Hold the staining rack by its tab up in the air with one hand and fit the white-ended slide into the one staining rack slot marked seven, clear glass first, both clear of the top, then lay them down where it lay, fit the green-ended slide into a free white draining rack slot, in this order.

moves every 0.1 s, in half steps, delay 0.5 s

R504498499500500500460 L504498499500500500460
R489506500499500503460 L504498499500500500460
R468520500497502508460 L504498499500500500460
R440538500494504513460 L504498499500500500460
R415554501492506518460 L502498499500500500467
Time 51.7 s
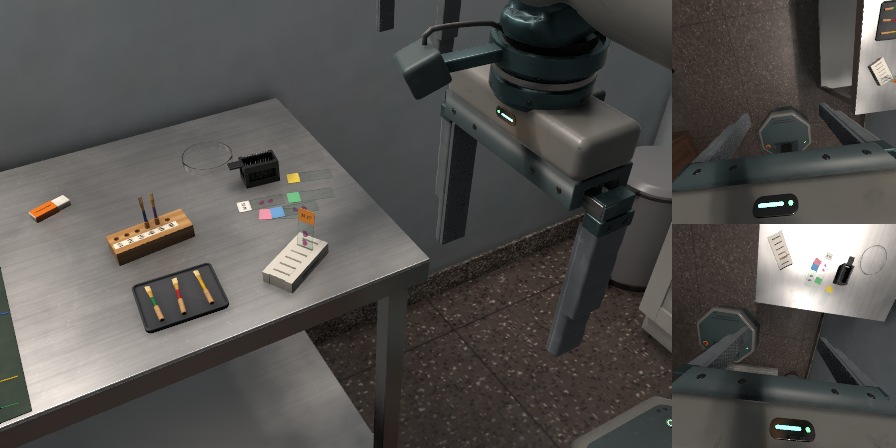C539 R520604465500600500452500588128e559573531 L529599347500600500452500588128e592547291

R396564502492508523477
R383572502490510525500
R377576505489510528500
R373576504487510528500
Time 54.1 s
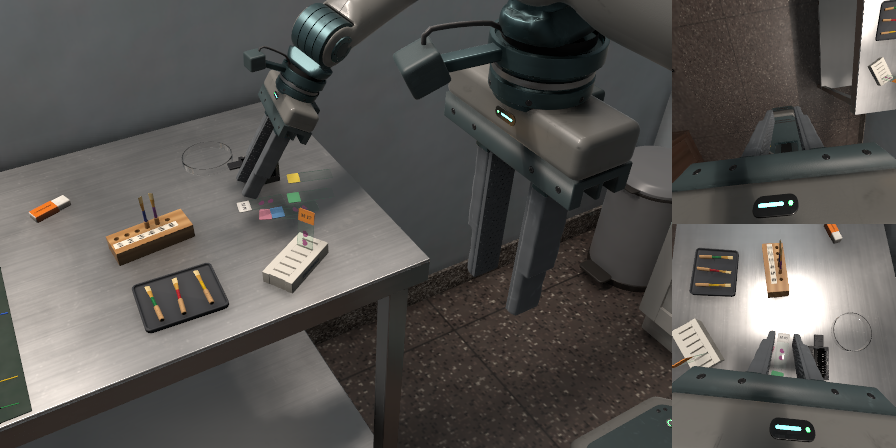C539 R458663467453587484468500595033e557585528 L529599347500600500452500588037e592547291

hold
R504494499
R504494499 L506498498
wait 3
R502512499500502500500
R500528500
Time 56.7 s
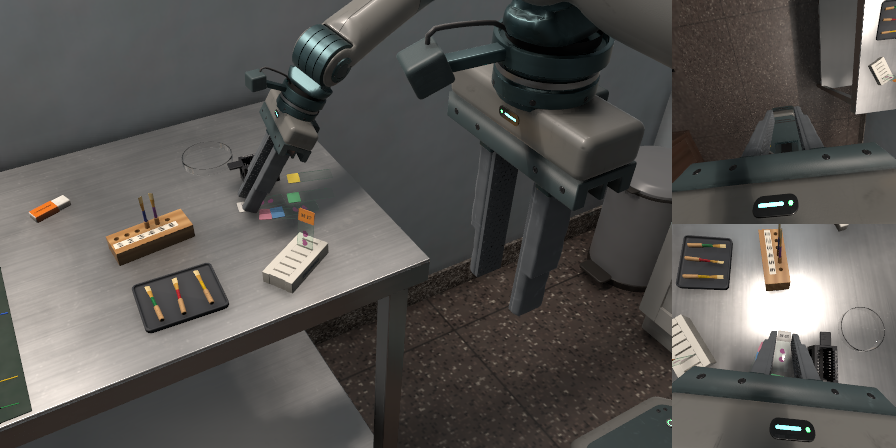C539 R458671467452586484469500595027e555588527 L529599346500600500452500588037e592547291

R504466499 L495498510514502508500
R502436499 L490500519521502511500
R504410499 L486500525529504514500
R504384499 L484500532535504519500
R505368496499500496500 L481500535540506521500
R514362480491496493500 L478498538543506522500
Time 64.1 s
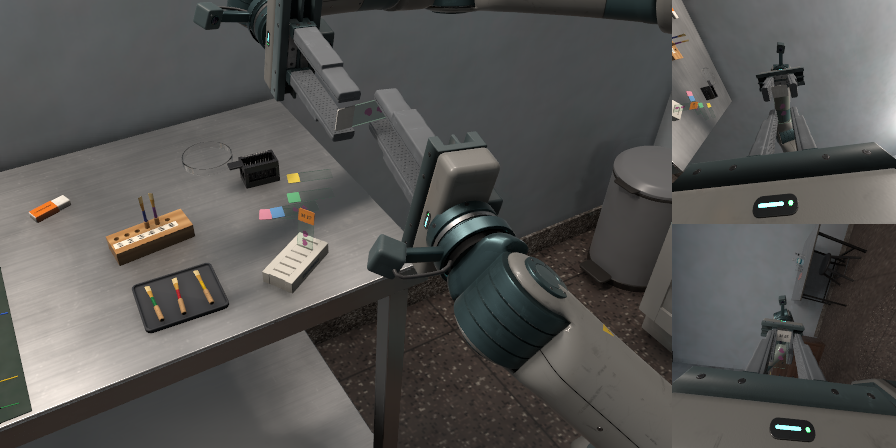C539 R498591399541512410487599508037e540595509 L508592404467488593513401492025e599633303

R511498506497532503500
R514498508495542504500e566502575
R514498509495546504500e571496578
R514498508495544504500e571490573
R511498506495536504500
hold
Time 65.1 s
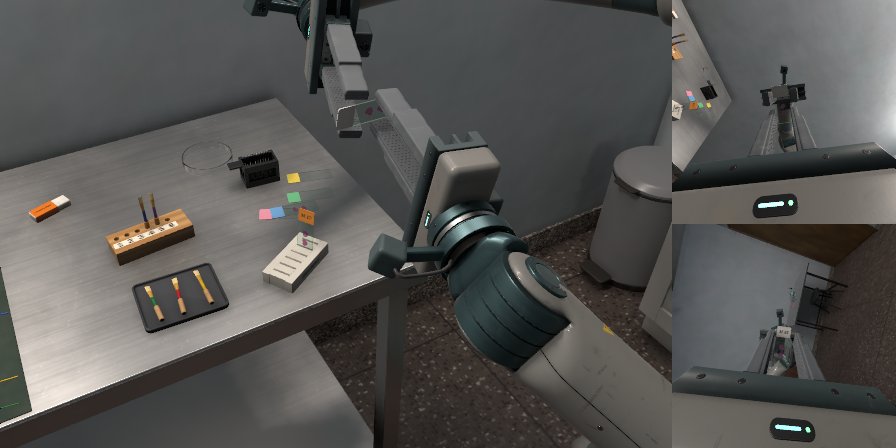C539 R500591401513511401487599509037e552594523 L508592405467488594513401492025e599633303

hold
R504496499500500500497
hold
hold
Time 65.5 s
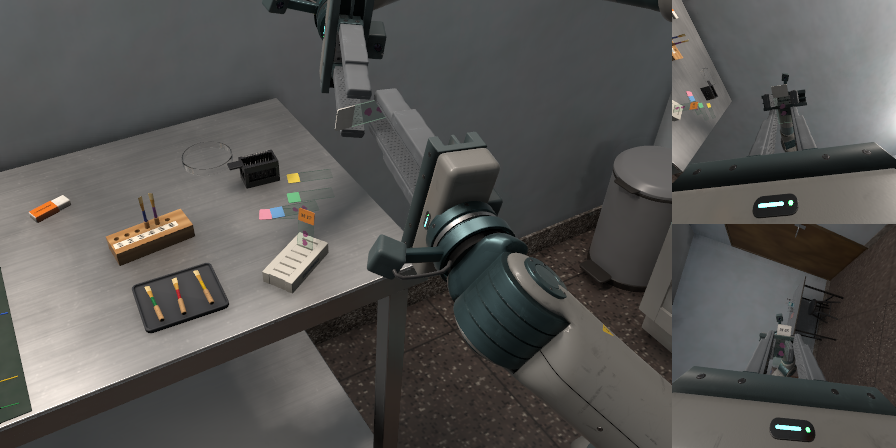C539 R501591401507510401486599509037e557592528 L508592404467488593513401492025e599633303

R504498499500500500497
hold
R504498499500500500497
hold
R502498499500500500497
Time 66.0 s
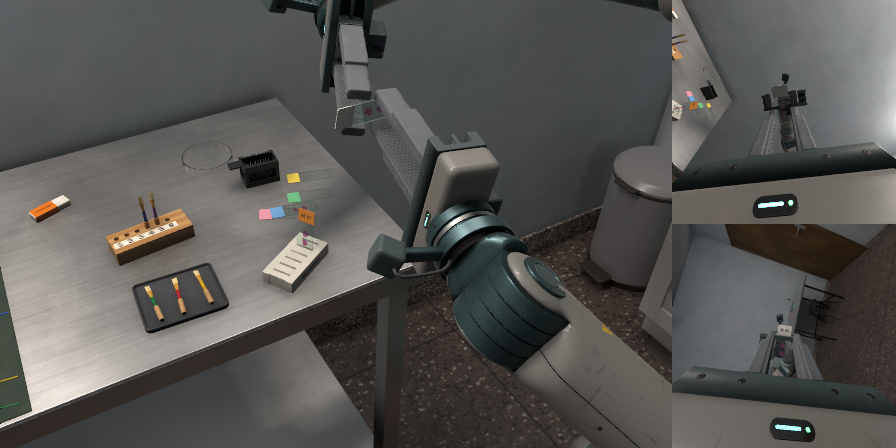C539 R501591401507509401486599509034e557592528 L508592405467488593513401492025e599633303

hold
R503498501500500500497
hold
hold
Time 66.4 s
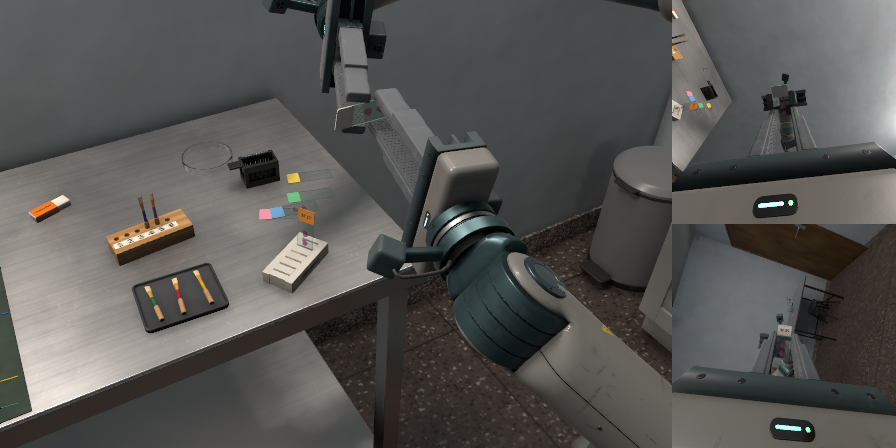C539 R501591401507509401487599508028e557592528 L508592404467488593513401492025e599633303

hold
hold
R504498499 L504496499500500500513
hold
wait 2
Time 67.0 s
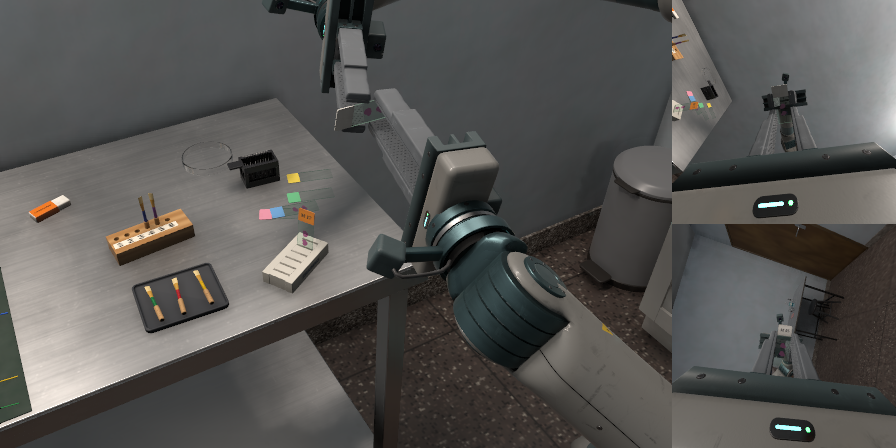C539 R501591401507509401487599508026e557592528 L508592405466488593513401492025e599633303

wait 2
R504496499500498500500 L506500493
R504496499500494500500 L510500487501502502500
R504498499502486499500e477532473 L511500479
R503498497504474499500 L507500474
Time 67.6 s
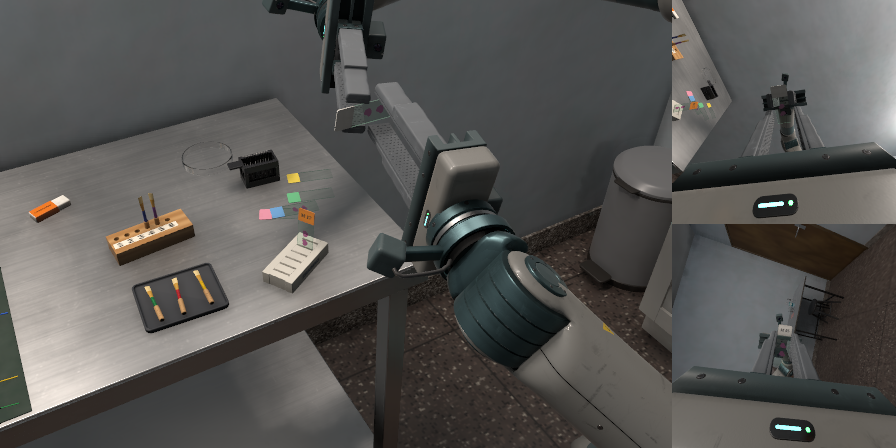C539 R501591401507509401487599508026e557592528 L508592405466488593513401492038e599633303

R505498496506464498500 L497498471500502500500
R504500494507456497500 L489498472
R504498494506456498500 L481496477500504500500
R507498495506462498500 L477494485
R507498495504472499500 L476494494
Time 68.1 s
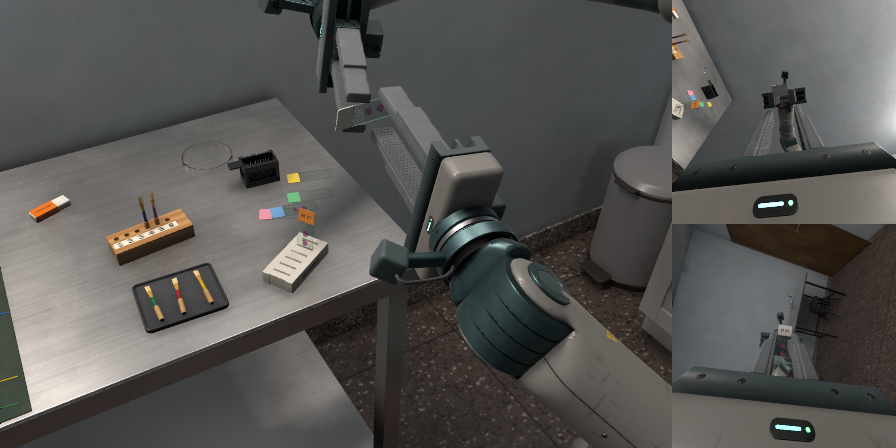C539 R501591401511510401487599508026e556593526 L509592403467488594514401492038e599633302

L477492502500502500500
R506498498502492499500 L483494506500502500500
hold
hold
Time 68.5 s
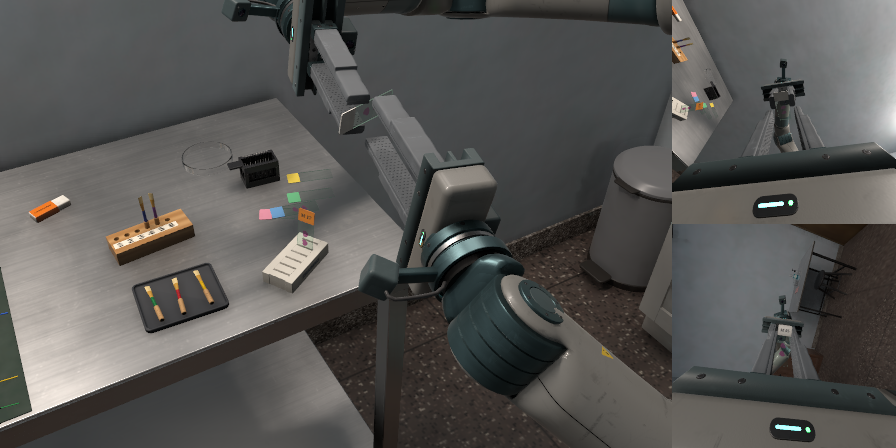C539 R501591400532512406486599508026e547600516 L506592399468488594513401492038e599633301

hold
hold
hold
L504498499500500500497
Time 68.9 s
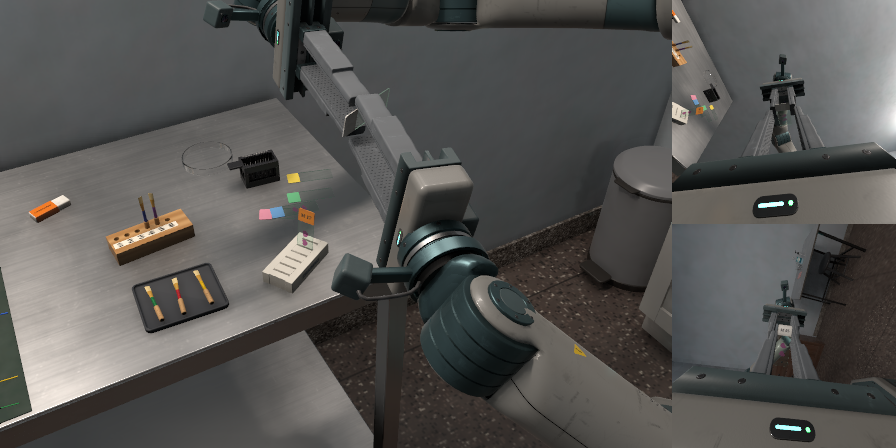C539 R501591400541513410486599508026e542602509 L502591399470488595513401492038e597631304

hold
L504496499500500500497
hold
L502496499500500500497
hold
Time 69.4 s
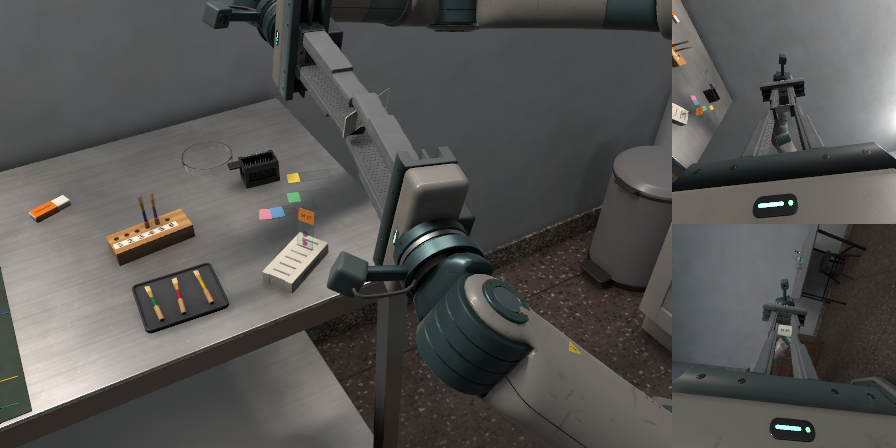C539 R501591400541513410487599508026e541602508 L502591399470488595513401492038e596630305

L504498499500500500497
L504498499
L504498499500500500497
hold
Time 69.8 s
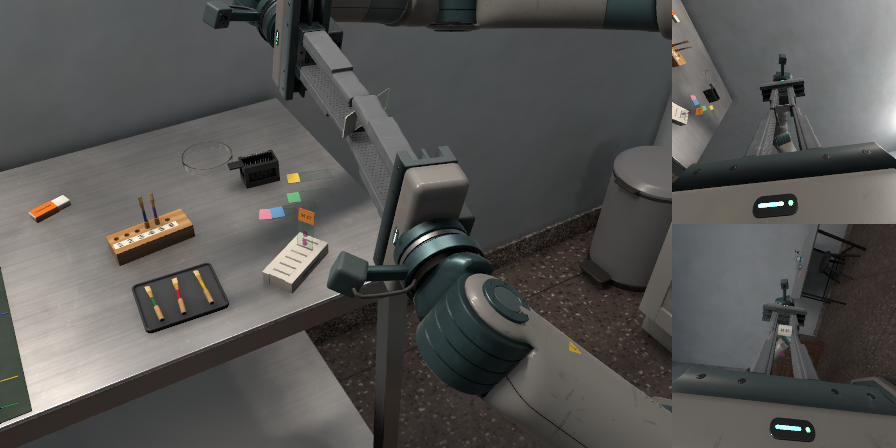C539 R501591400541513410487599508026e541602508 L502591399470488595513401492029e596630305

hold
hold
R504498500500500500510
hold
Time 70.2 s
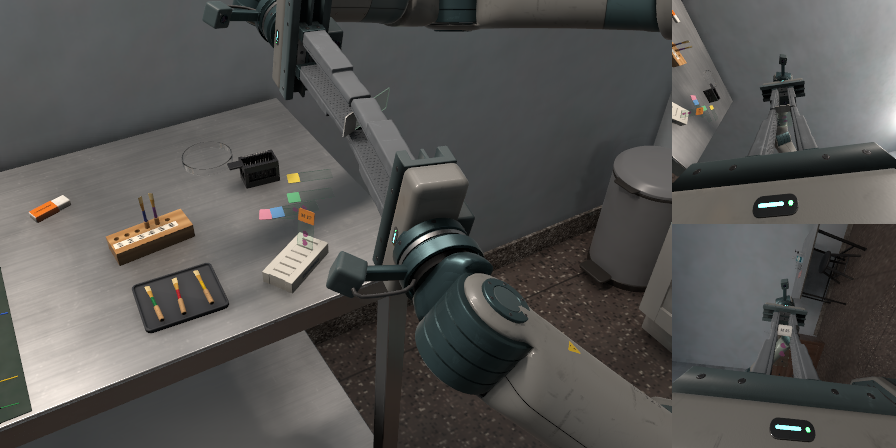C539 R501591400541513410487599508026e541602508 L502591399470488595513401492026e596630305

hold
R502496499
hold
hold
R498496511
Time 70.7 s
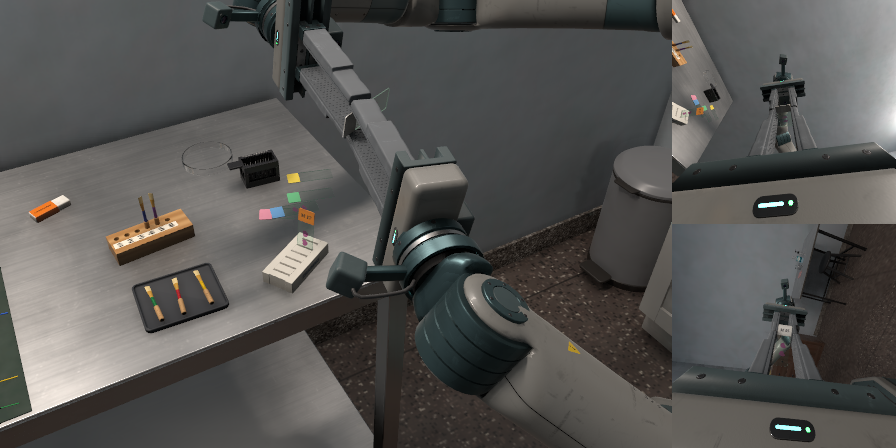C539 R501591400541513410487599508036e541602508 L502591399470488595513401492025e596630305

R489494532
R473500562506500504500
R457516588516502507500
R445536601528502513500
R441554602540504515500
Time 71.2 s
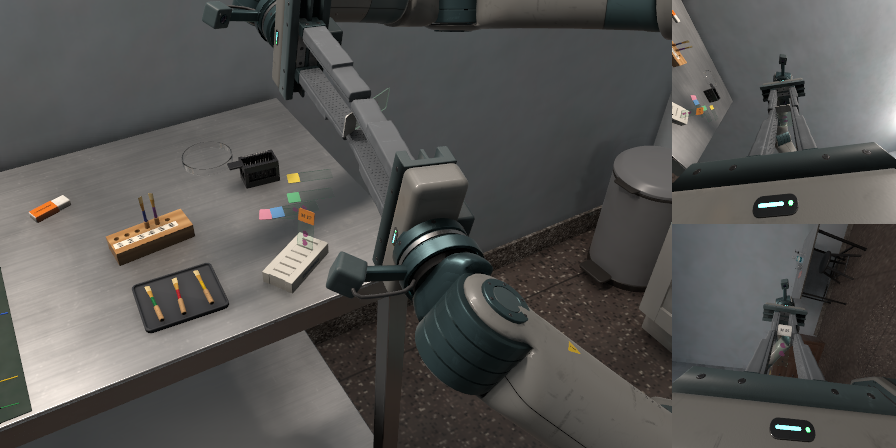C539 R501591400541513410487599508036e541602508 L502591399470488595513401492025e596630305

R440566600548504518500
R441574598550504519500
R441576596551504521500
R442576595553504520500
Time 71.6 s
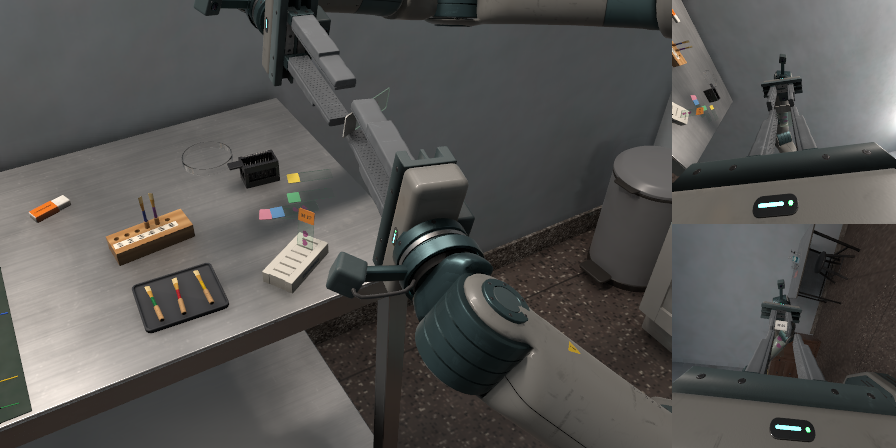C539 R496592410541517410485598512036e542601509 L502591399470488595513401492025e596630305

R441574596553504520500e479466480
R441574596553504520500e479468478
R441574598553504520500e479470478
R440574600553504520500
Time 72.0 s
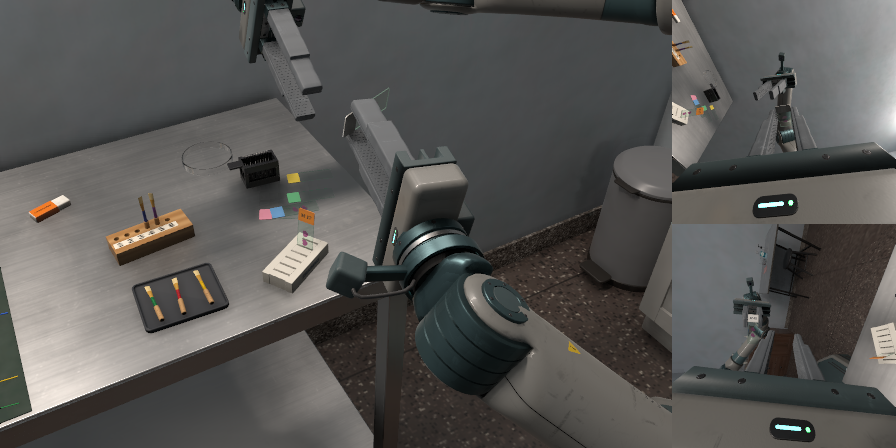C539 R486603425536541416477591535036e541596509 L502591399470488595513401492025e596630305

R440572600553504520500
R438570601553504520500
R438568601553504520500
R438570601553504520500
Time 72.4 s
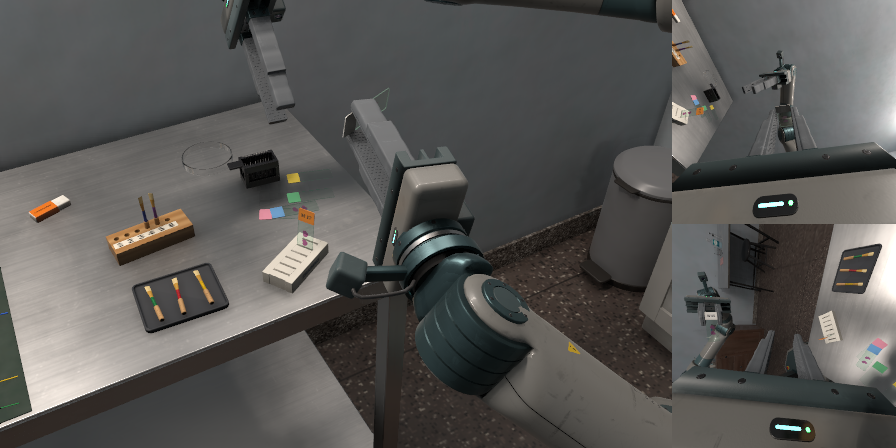C539 R477615440529566430469575558036e538591508 L502591399470488595513401492025e596630305

R438570601554504522500
R440572600554504522500
R445578592551504521500
R455592577548502520500
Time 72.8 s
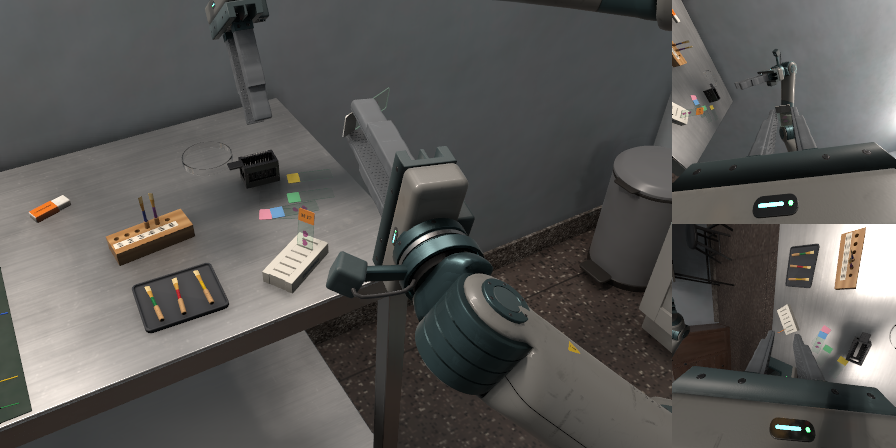C539 R467626456520584450464554576036e536588505 L502591399470488595513401492025e596630305

R469596557543502518500e500520496
R481592535534502515500e502524499
R492570518523502510500
R498542507
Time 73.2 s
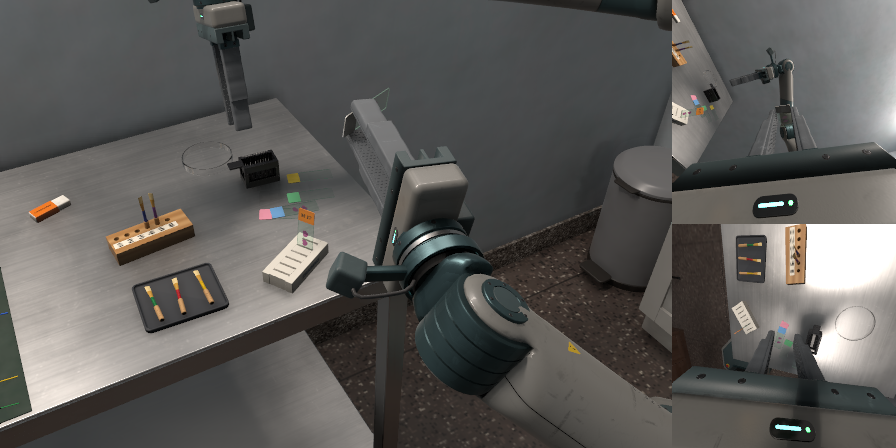C539 R458638472510596475462527588036e534587502 L502591399470488595513401492025e596630305

R501518502506500504500
R502504499
hold
hold
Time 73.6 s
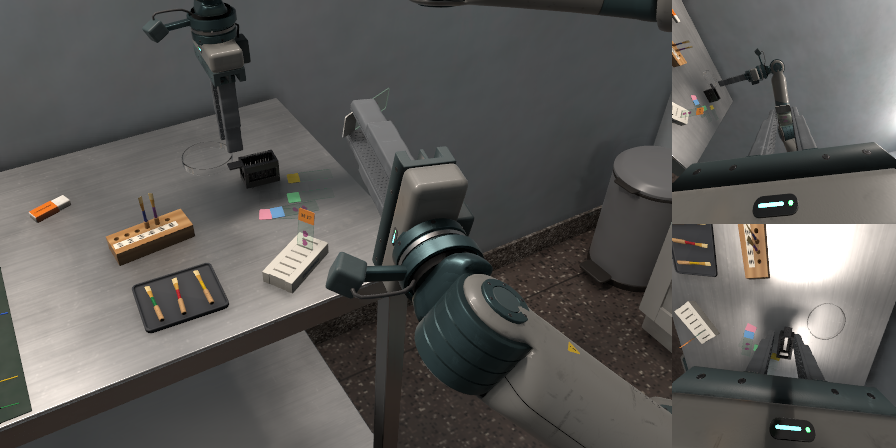C539 R452653481502600496462504592036e534589502 L502591399470488595513401492025e596630305

hold
R502514499
R500532500
R500548500500498500500
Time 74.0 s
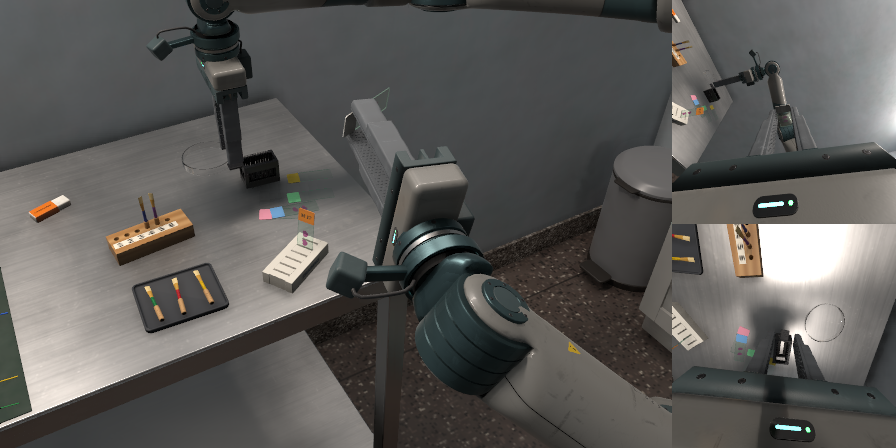C539 R452657481500600500462500593036e535591502 L502591399470488595513401492025e596630305

R498548501
R500536500
hold
hold
hold
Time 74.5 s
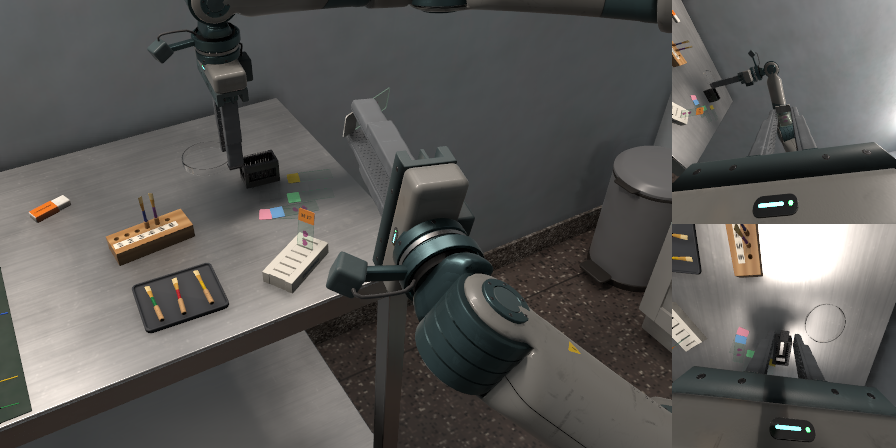C539 R452658481500600500462500593036e535592502 L502591399470488595513401492025e596630305

hold
R504496499501500502495
hold
R504496499501500502495
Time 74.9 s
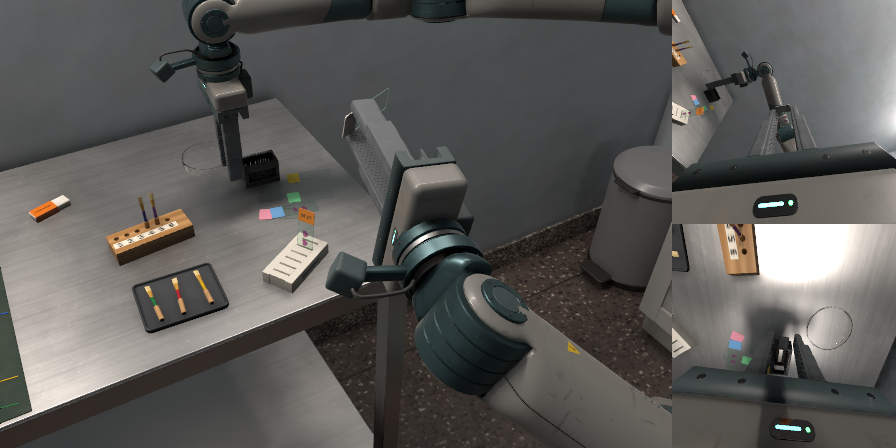C539 R451665481500600500461500592036e535595501 L502591399470488595513401492025e596630305

hold
R504498499500500500495
hold
R504498499500500500495
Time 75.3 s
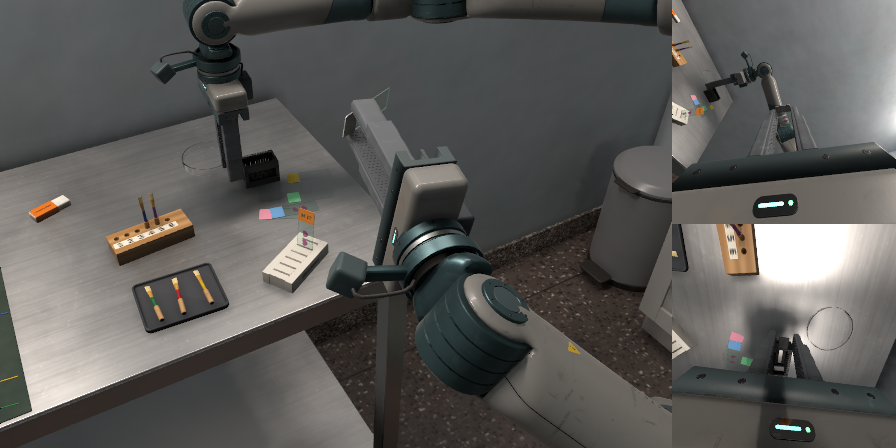C539 R451665481500600500461500592031e535595501 L502591399470488595513401492025e596630305

hold
R502496499500500500495
hold
R502496499500500500495
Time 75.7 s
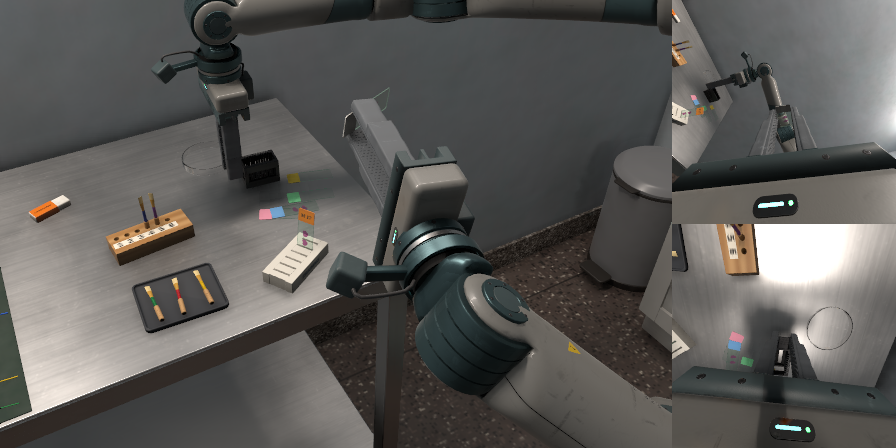C539 R451665481499600501461499592022e535595502 L502591399470488595513401492025e596630305

hold
hold
hold
R504496499500500500504
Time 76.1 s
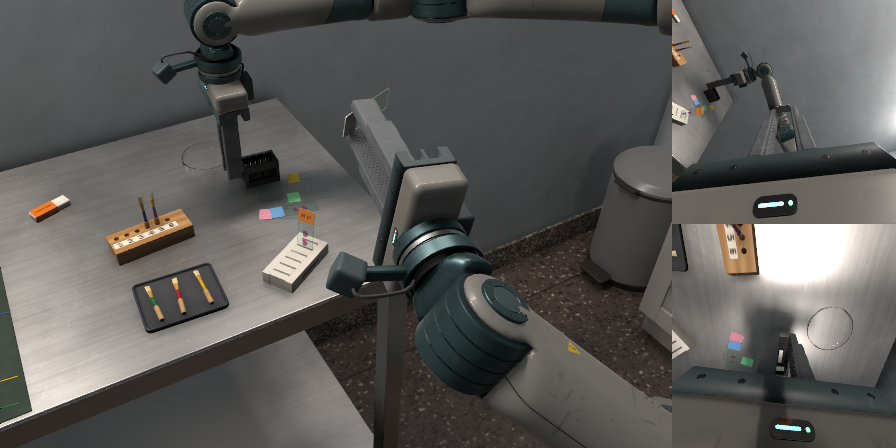C539 R451666481500600501461499592018e535595501 L502591399470488595513401492025e596630305

R504494499
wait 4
R504478500 L505500502493498505500
R504458500 L506504504484494508500
R502426499 L507510508473492515500
R503400497 L511514511464490518500
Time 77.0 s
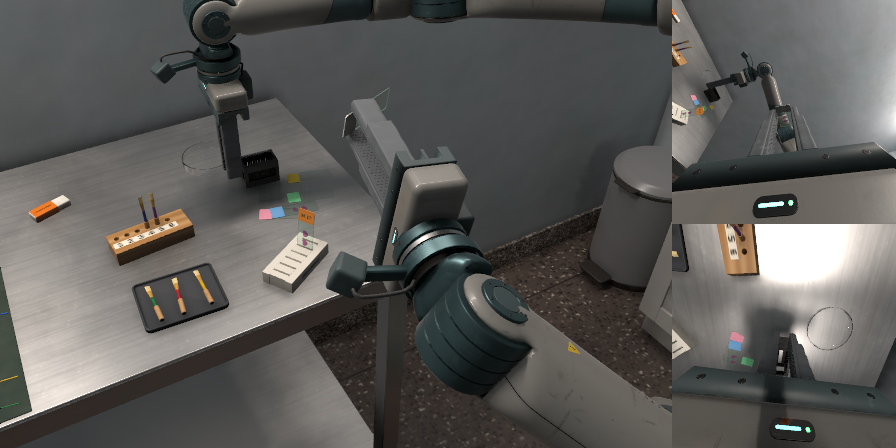C539 R451665481500600500461500592017e535595501 L502591399470488595513401492025e596630305

R508376493500502500500 L509516512459488520500
R515368483500506500500 L509518512455488522500
R530380456504516500500 L509518512455488522500
R547404428506526500500e497472497 L508518510453488522500
R562438401509536501500 L508516510453488522500
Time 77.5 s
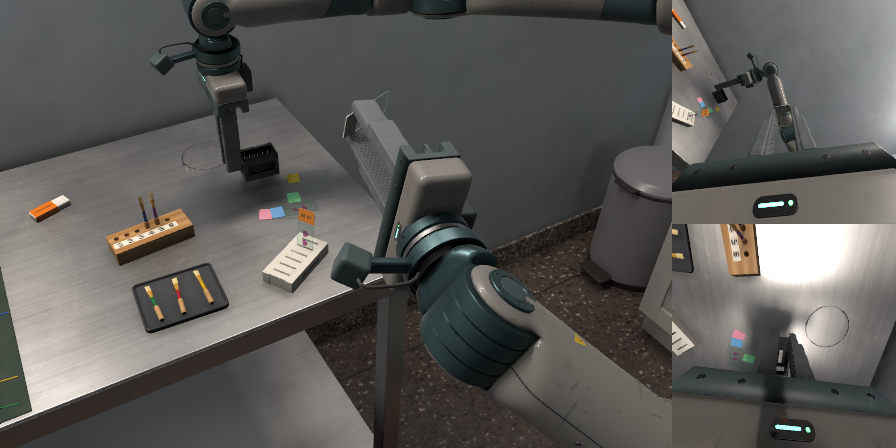C539 R451661481500600500461500592017e535593502 L502592400468493595516401499025e596628303

R572464386509542501500 L507516508453488522500
R577480378509544501500 L507516508455488522500
R580488375509544501500 L507518508455488522500
R582490374508546499500e476492460 L507516508455486522500
